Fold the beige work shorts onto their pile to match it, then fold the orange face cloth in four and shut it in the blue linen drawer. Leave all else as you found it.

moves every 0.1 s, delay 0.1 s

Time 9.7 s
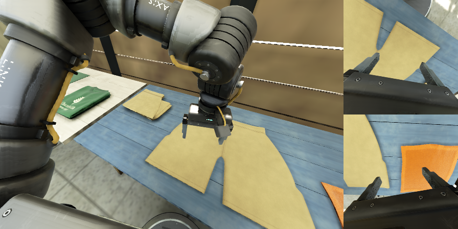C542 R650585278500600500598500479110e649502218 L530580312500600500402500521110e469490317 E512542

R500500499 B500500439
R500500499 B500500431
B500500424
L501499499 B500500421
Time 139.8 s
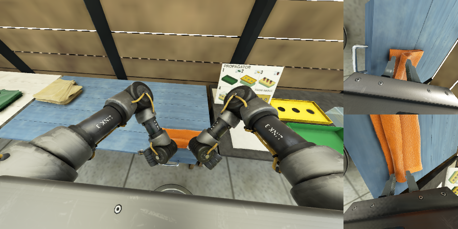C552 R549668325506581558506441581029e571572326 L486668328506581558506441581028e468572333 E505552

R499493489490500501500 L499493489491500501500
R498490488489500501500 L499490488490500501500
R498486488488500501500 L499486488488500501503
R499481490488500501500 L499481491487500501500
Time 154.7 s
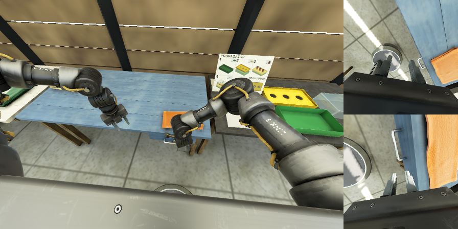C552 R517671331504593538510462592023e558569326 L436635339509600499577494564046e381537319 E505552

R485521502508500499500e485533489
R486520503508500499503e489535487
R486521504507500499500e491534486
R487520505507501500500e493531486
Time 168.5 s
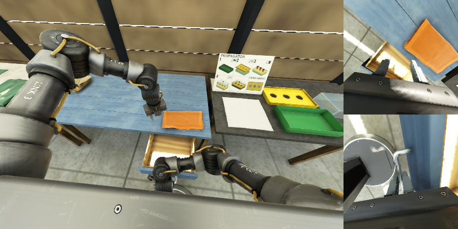C552 R496701280503598519511481598012e549622291 L487638357502600510593494536057e437539339 E505552

L540509519505510502500e548506499
L537511519505509502500
L536511519505509502504
L531512517504509502500
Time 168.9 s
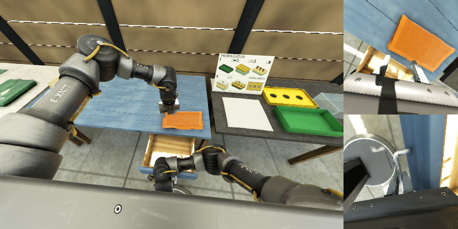C552 R496702280503598519511481598012e549622291 L504643365501599516597496522061e455543338 E505552

L529512517504509501500
L524513516504508501500
L522512516504508502500
L519512513504507502500
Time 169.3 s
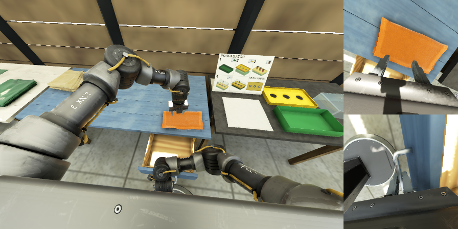C552 R496701280503598519511481598012e550622290 L516648372501598520599497510061e469549335 E505552

L517510512504506501503e520518493
L513510511503506501500e513521493
L511509510502505501504e514522493
L508508508502504501500e511516493
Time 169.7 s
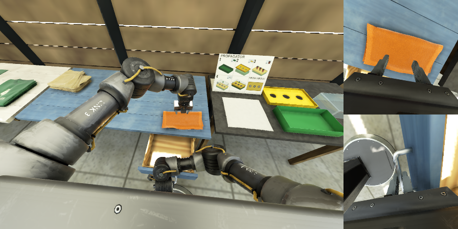C552 R496702280503598519511481598012e550622290 L522653378501597524600499501065e476557332 E505552

L507506505502503501500e511512494
L503503503
hold
hold
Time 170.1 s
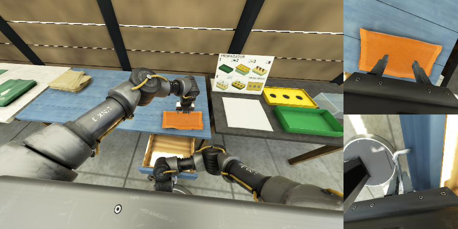C552 R496702280503598518511481598012e550622290 L524655380500597526600501497065e479560330 E505552

hold
hold
hold
L499498498
hold
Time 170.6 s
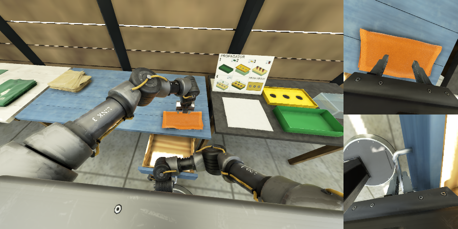C552 R496702280502598518511481598012e550622290 L524655380500597526600500497065e479560330 E505552

hold
hold
L500504500
L499510500
L499515500
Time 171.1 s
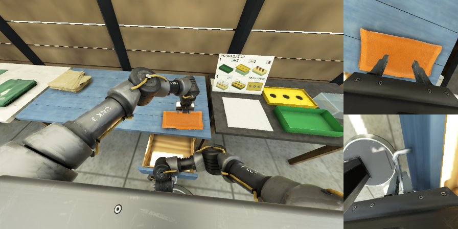C552 R496702280502598518511481598012e550622291 L524656380500597526600500497065e479560330 E505552

L500517500
L500518500e503520493
L499519500
L499518501
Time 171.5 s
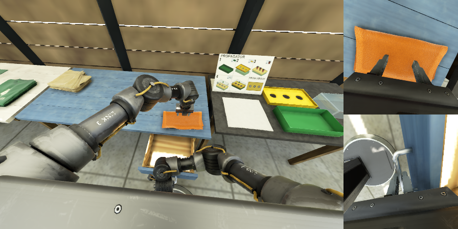C552 R496702280502598518511481598012e550622291 L524664380500597526600500497065e481569327 E505552

L500516500
L500513500
L499511500
L500508500
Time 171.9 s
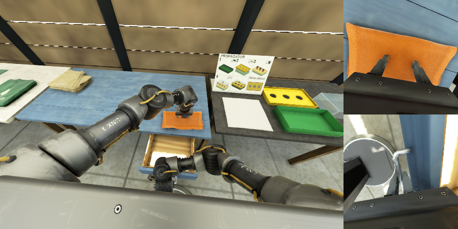C552 R496702280502598518511481598012e550622291 L524670381500597526600500497065e485575324 E505552

L500507499
L500505499
L500504499
L500503499
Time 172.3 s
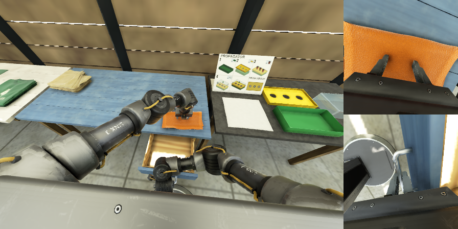C552 R496702280502598518511481598012e550622291 L524673381500597526600500497065e486578322 E505552

L500502499
hold
hold
L500501499500500500490
L500501499500500500490
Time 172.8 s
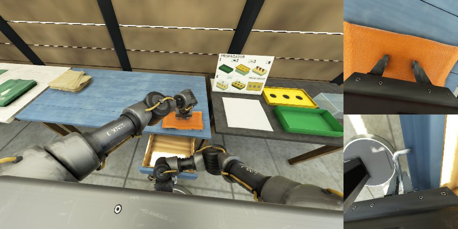C552 R497702280502598518511481598012e550622291 L524674381500597526600500497065e487578322 E505552

L500501499500500500490
hold
hold
hold
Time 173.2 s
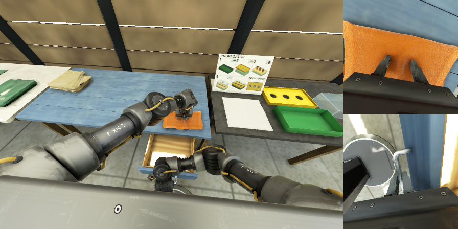C552 R496702280502598518511481598012e550622291 L524674381500597526600500497055e487578321 E505552

L499501499500500500494
hold
hold
hold
L499501499500500500491
